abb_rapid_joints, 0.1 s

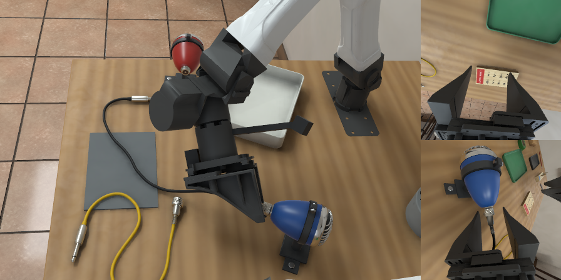R joints 28 24 108 28 39 51, 322 15 74, -16 79 -59, 30 61 73, 48. L joints 0 26 75 80 89 1, 398 294 112, -2 -2 -100, -2 100 -2, 75. Camera 493 394 663, -14 -66 -74, -99 11 9
T_ROB_R: MoveAbsJ [28.2,23.8,107.6,27.6,39.4,50.9], vmax, fine, tool0;
T_ROB_R: g_MoveTo 48.0;
T_ROB_L: MoveAbsJ [0.2,25.5,75.3,80.1,88.6,1.1], vmax, fine, tool0;
T_ROB_L: g_MoveTo 75.0;

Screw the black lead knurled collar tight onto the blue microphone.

T_ROB_R: MoveAbsJ [26.6,22.3,119.9,1.9,30.5,55.6], vmax, fine, tool0;
